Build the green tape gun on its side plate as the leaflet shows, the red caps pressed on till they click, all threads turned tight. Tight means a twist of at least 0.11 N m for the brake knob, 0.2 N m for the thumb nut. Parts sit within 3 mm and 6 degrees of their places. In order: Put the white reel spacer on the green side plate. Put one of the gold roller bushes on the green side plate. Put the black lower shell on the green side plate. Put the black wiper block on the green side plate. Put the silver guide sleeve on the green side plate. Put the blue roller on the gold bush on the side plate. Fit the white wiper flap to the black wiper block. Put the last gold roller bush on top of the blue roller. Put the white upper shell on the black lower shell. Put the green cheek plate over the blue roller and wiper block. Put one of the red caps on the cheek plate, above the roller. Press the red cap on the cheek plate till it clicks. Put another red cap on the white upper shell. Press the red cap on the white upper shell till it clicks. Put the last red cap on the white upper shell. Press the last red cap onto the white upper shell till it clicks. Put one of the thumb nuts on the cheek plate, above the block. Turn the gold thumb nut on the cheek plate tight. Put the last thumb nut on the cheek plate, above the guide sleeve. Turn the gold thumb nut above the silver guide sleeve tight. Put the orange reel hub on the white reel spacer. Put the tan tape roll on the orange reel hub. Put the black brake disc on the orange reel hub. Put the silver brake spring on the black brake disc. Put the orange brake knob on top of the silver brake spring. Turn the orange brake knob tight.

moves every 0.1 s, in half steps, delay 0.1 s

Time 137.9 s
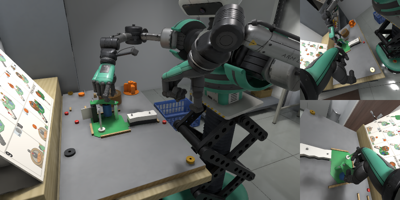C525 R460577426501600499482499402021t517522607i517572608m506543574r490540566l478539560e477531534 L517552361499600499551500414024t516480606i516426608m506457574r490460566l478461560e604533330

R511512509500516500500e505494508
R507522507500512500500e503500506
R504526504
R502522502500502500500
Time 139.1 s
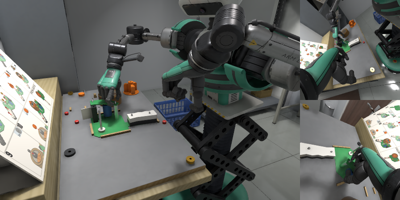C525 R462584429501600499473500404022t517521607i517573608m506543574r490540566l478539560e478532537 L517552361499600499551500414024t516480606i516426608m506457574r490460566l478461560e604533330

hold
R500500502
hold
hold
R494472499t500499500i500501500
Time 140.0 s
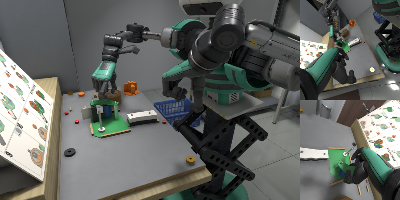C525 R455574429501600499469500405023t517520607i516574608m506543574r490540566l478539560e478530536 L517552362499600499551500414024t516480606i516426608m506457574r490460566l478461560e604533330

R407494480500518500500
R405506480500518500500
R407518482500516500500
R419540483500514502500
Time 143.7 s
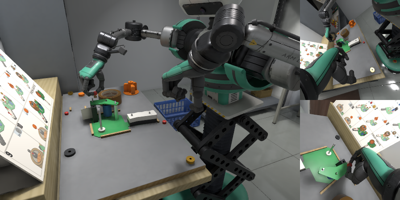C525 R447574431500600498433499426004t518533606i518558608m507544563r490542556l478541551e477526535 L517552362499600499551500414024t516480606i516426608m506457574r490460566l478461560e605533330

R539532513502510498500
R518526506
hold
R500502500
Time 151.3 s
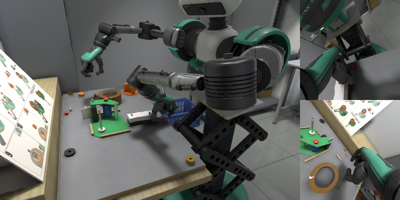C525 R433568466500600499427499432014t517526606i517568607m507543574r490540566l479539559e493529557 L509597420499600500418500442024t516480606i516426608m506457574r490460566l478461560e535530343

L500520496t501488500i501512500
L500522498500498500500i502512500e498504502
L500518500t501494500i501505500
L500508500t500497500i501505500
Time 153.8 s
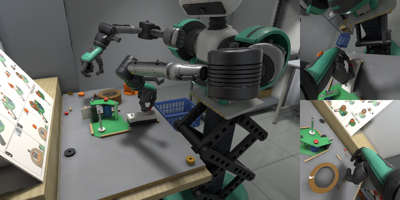C525 R433568466500600499427499432014t517526606i517568607m506543574r490540566l479539559e493529557 L494588422499600500451499413004t518468607i518442609m507455563r490457556l478458551e536525343

L504510500
L504510500
L502510500
L500510500
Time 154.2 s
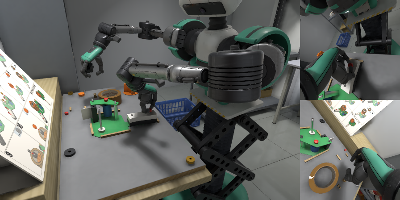C525 R433568466500600499427499432014t517526606i517568607m507543574r490540566l479539559e493529557 L495589422498600501451500413004t518468607i518442609m507455563r490457556l478458551e536526343

L498510500
L500506500
hold
hold
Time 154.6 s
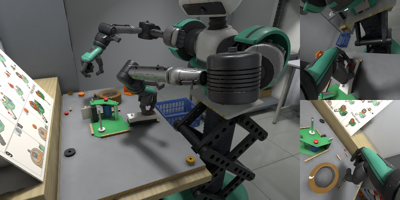C525 R433568466500600499427499432014t517526606i517568607m506543574r490540566l479539559e493529557 L495591423498600500451500413004t518468607i518442608m507455563r490457556l478458551e536527343

Lt499498498i502508495
L500496500t500499500i501503499
Lt500501500i500499500
L500496500t500501500
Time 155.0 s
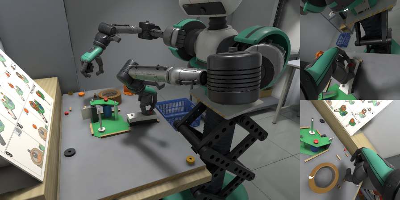C525 R433568466500600499427499432014t517526606i517568607m507543574r490540566l479539559e493529557 L495591423498600500451500413005t518468607i519442609m507455563r490457556l478458551e536527343

L500496500t500502500i499498500
L500492500t500503500i499498499
L502486500t500506500i499493499m500501502r500501501l500501501
L502480500t499506500i499493499m500501506r500501502e502486500
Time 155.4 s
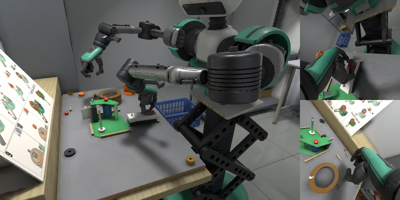C525 R433568466500600499427499432014t517526606i517568607m506543574r490540566l479539559e493529557 L495589423498600500451500413010t518472607i518438608m507455563r490457556l478459551e536526343

L500482500t499502499r500502506l500501504
L502490500t500498500i500498500m500500506r500501504l500501504
L505496506m500500506r500503505l501501506
L509500513t500498500r500502504
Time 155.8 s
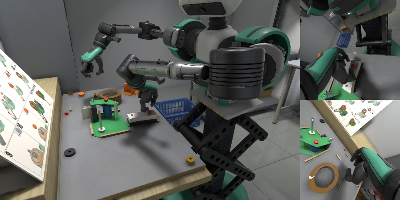C525 R433568466500600499427499432014t517526606i517568607m507543574r490540566l479539559e493529557 L495587423498600500451500413014t517474607i517433608m507456570r490459561l478460555e536525343

L511502515i500501500m500500503l501501504
L511502515m500500502r500500502l500500502
L507506511
L504508504r500499501l500500501
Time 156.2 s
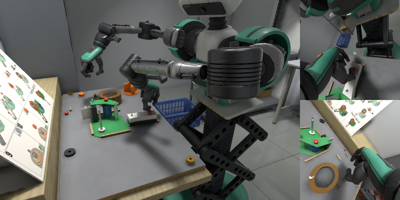C525 R433568466500600499427499432014t517526606i517568607m506543574r490540566l479539559e493529557 L497587426498600500451499413012t517472607i517434608m507456574r490461564l479461559e535525343

L500510500r500499501
L500510498r500499501
L500512500
L500514500
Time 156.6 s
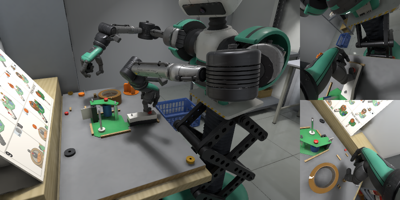C525 R433568466500600499427499432014t517526606i517568607m506543574r490540566l479539559e493529557 L497589426498600501451500413012t517472606i517434608m507456574r490460566l479461560e535526344

L500518500t500501501
L502522500
hold
Lt500502503
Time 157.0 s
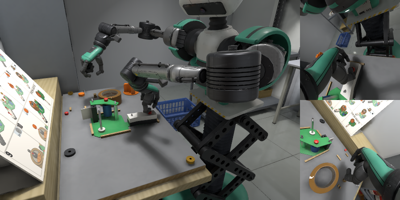C525 R434568466500600499427499432014t517526606i517568607m507543574r490540566l479539559e493529557 L497590426497600500451499413011t517471603i517434608m507456574r490460566l479461560e535526344

hold
Lt501503504
L504514502
L504500502t501504505e498494504
L504484502
L502474500t501504506
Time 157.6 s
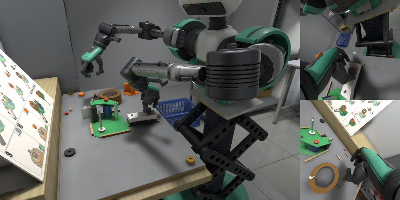C525 R433568466500600499427499432014t517526606i517568607m507543574r490540566l479539559e493529557 L497589426498600500451499413014t518474607i517434608m507456574r490460566l479461560e535525344

L500470500t500500502
L502482500t500498499
L500494500t500497497
hold
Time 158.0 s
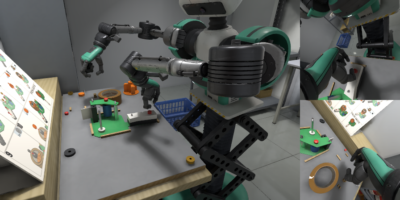C525 R434568466500600499427499432014t517526606i517568607m506543574r490540566l479539559e493529557 L497585426498600500451499413014t518474608i517434608m507456574r490460566l479461560e536524343

hold
R487500487498524498500 L493490483500492500500t499503500i499497500
R472498472494550496500 L485480465500482500500t499509501i499491500
R465498461494564497500 L477468444500470500500t498512503i498486503
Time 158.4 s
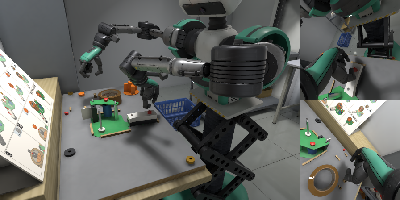C525 R431568463502600497416500445014t517526606i517568607m506543574r490540566l479539559e490528554 L496583423498600500456500410017t517476607i517430608m507456574r490460566l479461560e539523341

R465498461494568499500 L470460427500460500500t497513506i498487506e555484467
R465500461494568499500e455480438 L465454419500454500500t498508504e561482467
R465500463494568499500 L463454417500452500500t499505503e559482473
R465496463494568501500 L461452416500452500500t499502501
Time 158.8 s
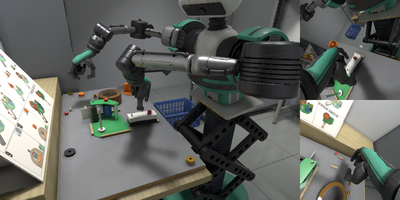C525 R423568455501600492400500492014t517526606i517568607m507543574r490540566l479539559e481524541 L489574406498600500487500401036t515488612i515417614m507456574r490460566l479461560e551520334

R465500463494568501500 L463452415498452500500t500501501
R465502463494568501500 L463452415498452500500
R465506463494568501500 L463452415500452500500
R465514461494568503500e474498401 L463452415500452500500
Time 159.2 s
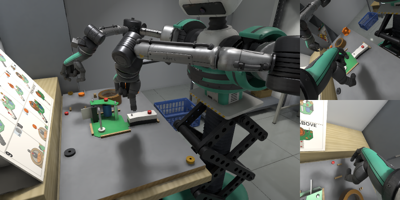C525 R415568447495599488409500542014t517526606i517568607m507543574r490540566l479539559e473523522 L481563388498600500523500403037t515489613i515417614m507456574r490460566l479461560e561519331

R467526461496568506500e481504396 L461452414500452500500e526484496
R469550465496562506500e486522400 L461452414500452500500
R474574470496554504500e492536407 L465454419500454500500
R483592483498534502500 L471472435498462500500
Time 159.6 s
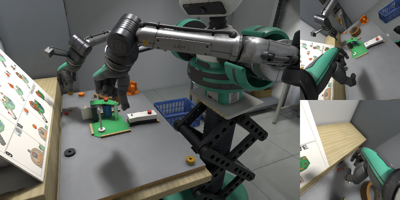C525 R408578439487598489437501578014t517526606i517568607m506543574r490540566l479539559e470527501 L473553369498600500556501417037t515489613i515417614m507456574r490460566l479461560e565515330

R493596491500514502500 L478490454498472500500
R498582500 L488498477
R502558502 L497500494500496500500
R502530500
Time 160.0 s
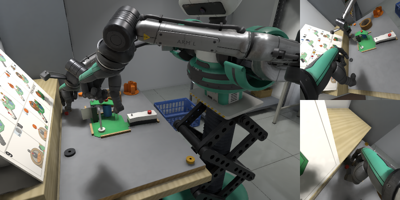C525 R407594438486598490442500582014t517526606i517568607m506543574r490540566l479539559e470535497 L470552363499600500566501425037t515489613i515417614m507456574r490460566l479461560e566515330

hold
hold
hold
R500508502
R500518504 L502498500
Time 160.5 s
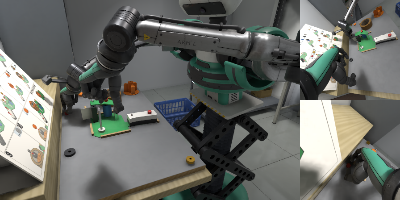C525 R407597438485598489442500582014t517526606i517568607m506543574r490540566l479539559e470537497 L470552363499600500566501425037t515489613i515417614m507456574r490460566l479461560e566515330

R500522502502500500500
R500518502
R502510500
hold
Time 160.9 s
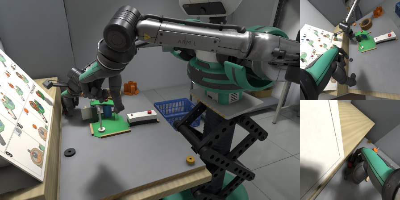C525 R407601438485598490442500581014t517526606i517568607m506543574r490540566l479539559e470539496 L470552363499600500566501425037t515489613i515417614m507456574r490460566l479461560e566515330

hold
hold
Rt501506500i501495500
Rt501511500i501489500
Rt500502499i500499499
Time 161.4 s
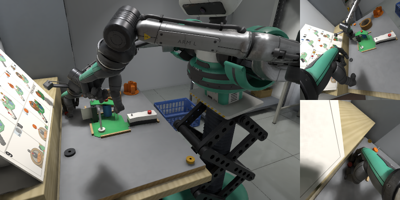C525 R407601438485598490442500582011t517529607i518566608m507543574r490540566l479539559e470539496 L470552363499600500566501425037t515489613i515417614m507456574r490460566l479461560e566515330

Rt500503498i500498498m500500498r500500498l500500499
Rt500496499i500498499m499500500r499500500l500499500
Rt500500499i501494499m500500499r500500499l500500499
Rt500502499i501493499m500500497r500500497l500500497
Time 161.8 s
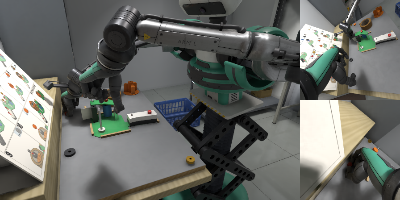C525 R407601438485598490442500582006t517531605i518561607m506543573r490540565l479539559e470539496 L470552363499600500566501425037t515489613i515417614m507456574r490460566l479461560e566515330

Rt500504499i501494498l501500497
R500484500t501505499i501494499m500500497l501501497e500486502
R500456500t501505498i501494498m500500497r500500497l501501498e498474504
R502426500t501506498i501493498m500500497l500500498e499464510
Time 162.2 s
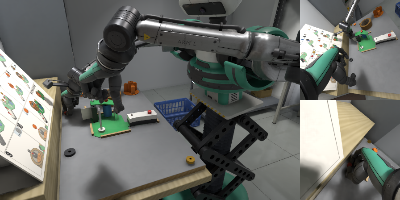C525 R407597438485598490442499582003t518533606i519558607m506543569r490540561l479540555e470536497 L470552363499600500566501425037t515489613i515417614m507456574r490460566l479461560e566515330

R508406501t500506497i501492497m500500497r500500497l500500498e501456514
R522400496500494500500t500506497m500500497r500501497l500500498
R547410488500484500500i502491496m500500497l500501498
R572432480500478500500t501507496r500501498l500501498
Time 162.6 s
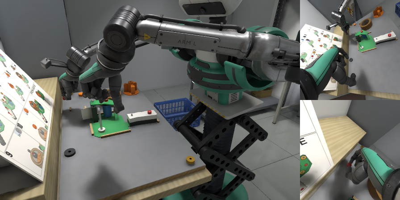C525 R413577437485598489438499578003t518533606i518558608m506544565r490541558l479540553e470527501 L470552363499600500566501425037t515489613i515417614m507456574r490460566l479461560e566515330

R590460476500472500500m500501498r500501498
R601484470500468498500e503482530
R605496469500466498500
R607502469500466498500m500501499r499502499l500501499
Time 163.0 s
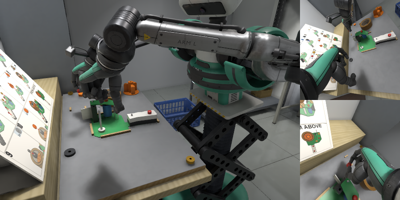C525 R430572433487598487424499565003t518533606i519558608m506544563r490542556l478541551e470524506 L470552363499600500566501425037t515489613i515417614m507456574r490460566l479461560e566515330

R607502469500468498500
R607502469500468498500
R607500469500466498500e501492490
R607502469500466498500e501486484
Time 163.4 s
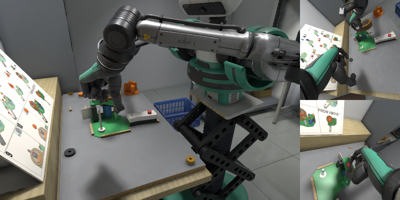C525 R453572426491598484410499545004t518533606i519558608m506545562r490543555l478542551e470524508 L470552363499600500566501425037t515489613i515417614m507456574r490460566l479461560e566515330

R605506469500466498500e504472476
R595524470500470498500e503480470
R576544476500476498500e501502466
R554560484500482498500
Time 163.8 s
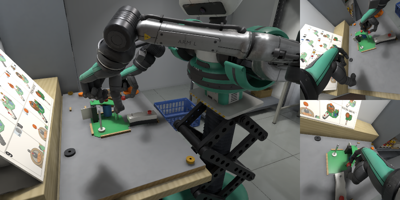C525 R476578420495598483402499521003t518534606i519558609m506545562r490543555l478542551e471520501 L470552363499600500566501425037t515489613i515417614m507456574r490460566l479461560e566515330

R529566492
R512550497
R504524498498498500500
hold
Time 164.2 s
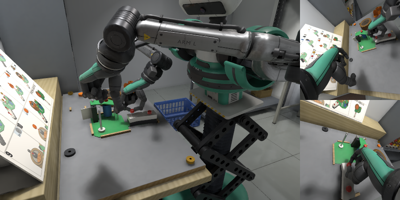C525 R480588419496599483401499517003t518534606i519558609m506545562r490543555l478542551e470525498 L470552363499600500566501425037t515489613i515417614m507456574r490460566l479461560e566515330

R500498500500500500500t501505497i501491494
hold
hold
R496504506
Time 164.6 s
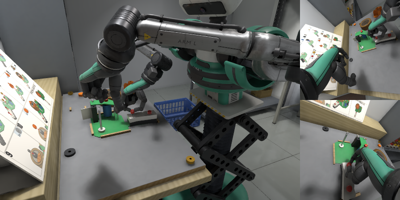C525 R480588418497598483401499517003t518534606i518558608m506545562r490543555l478542551e470525498 L470552363499600500566501425037t515489613i515417614m507456574r490460566l479461560e566515330

R493506507
R496508506
R498508502
R500510500
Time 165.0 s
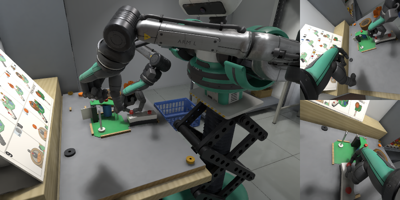C525 R479589419497598483401499517003t518533606i518558608m506545562r490543555l478542551e470526499 L470552363499600500566501425037t515489613i515417614m507456574r490460566l479461560e566515330

R500510500
hold
hold
R500500500
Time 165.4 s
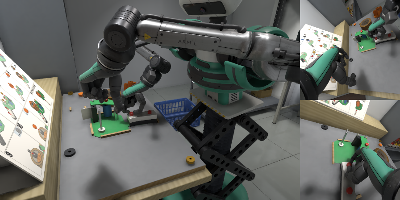C525 R479591419497598483401499517004t518533606i518558608m506545562r490543555l478542551e470527499 L470552363499600500566501425037t515489613i515417614m507456574r490460566l479461560e566515330

hold
Rt500504498i502493496
Rt500501500i501497499
R500498500t500499500i500501500
R500496500
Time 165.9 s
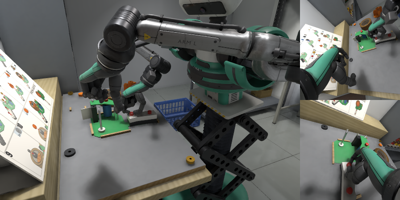C525 R479591420497598483401499517004t518533606i519558608m506545562r490543555l478542551e470527499 L470552363499600500566501425037t515489613i515417614m507456574r490460566l479461560e566515330

R500496500t500498499i499502499
R500494500t500497500i499502500
R500492500t500494500i499507500m500499502r500499501l500499501
R500486500t499495500m500499505r500499502e502486498
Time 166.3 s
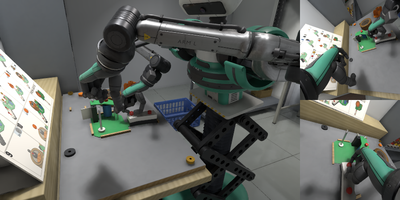C525 R479590419497598483401499517007t518531606i518561608m506545562r490543555l478542551e470526499 L470552363499600500566501425037t515489613i515417614m507456574r490460566l479461560e566515330

R500482500t499498500m500499506r500498506l500499504
R502484500m500500506r500499504l501497505
R500488500502500500500m500500506r500498507l501498506
R492494499510500499500m500500505r500499505l501500503
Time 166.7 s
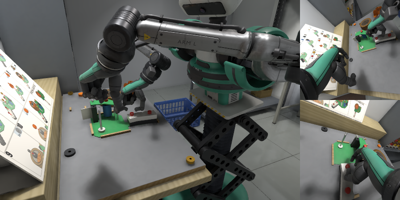C525 R479587419496598483401499517014t517527606i517567608m506544568r490541560l478540554e470524499 L470552363499600500566501425037t515489613i515417614m507456574r490460566l479461560e566515330

R484500499518500496500m500499504r500499505l500501503
R480502498522500496500r500500502l501500502
R482502498520500496500r500500501l500500502
R490504499514500497500
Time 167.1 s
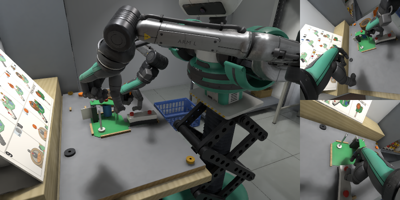C525 R476587420499600494401500517013t517527606i517567608m506543574r490540566l478540558e471523496 L470552363499600500566501425037t515489613i515417614m507456574r490460566l479461560e566515330

R496508500l500500501
R500510500
R500510500
R502512502
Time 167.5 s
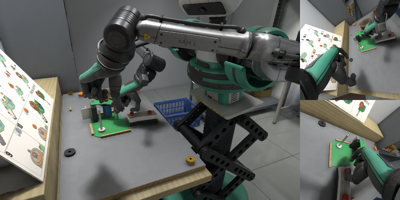C525 R475588420500600500401500517013t517527606i517567608m506543574r490540566l478539560e471524494 L470552363499600500566501425037t515489613i515417614m507456574r490460566l479461560e566515330

R502514502
R500518502
R498520502
R498518502
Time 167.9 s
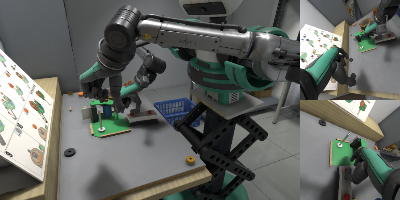C525 R475590419500600500401500517012t517528604i517567608m506543574r490540566l478539560e471525494 L470552363499600500566501425037t515489613i515417614m507456574r490460566l479461560e566515330

hold
hold
R496490504t501498504
R496464504e504476502
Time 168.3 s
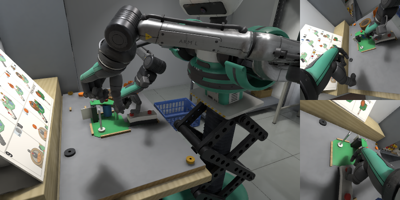C525 R475590419500600500401500517011t517529604i517567608m506543574r490540566l478539560e471525494 L470552363499600500566501425037t515489613i515417614m507456574r490460566l479461560e566515330

R498438500500500502500t500498503e508456503
R502428498t500499500e512442505
R504438500t500500499e512450505
R502454500t500501499e507468507
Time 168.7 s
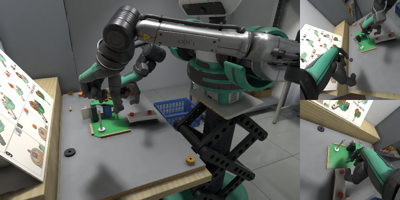C525 R475578420499600500401499517014t517526607i517567608m506543574r490540566l478539560e472517495 L470552363499600500566501425037t515489613i515417614m507456574r490460566l479461560e566515330

R500476500
hold
hold
hold
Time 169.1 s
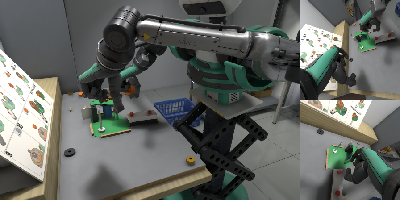C525 R475573420500600500401499517013t518527607i517567608m506543574r490540566l478539560e473513496 L470552363499600500566501425037t515489613i515417614m507456574r490460566l479461560e566515330

hold
Rt500498504i500504505m499500504
Rt500488513i500516514m499505522
Rt499474517i502529516m498527543
Rt499467512i503530510m500552545
Rt499473504i505520503m499556528
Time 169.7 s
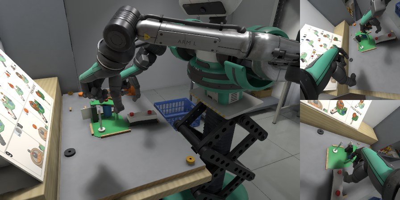C525 R475573420500600500401500517048t517510622i518590624m504555608r490540566l478539560e473513496 L470552363499600500566501425037t515489613i515417614m507456574r490460566l479461560e566515330

Rt499486500i505508500m502536508
Rt499493499i504504499m502518500
hold
hold
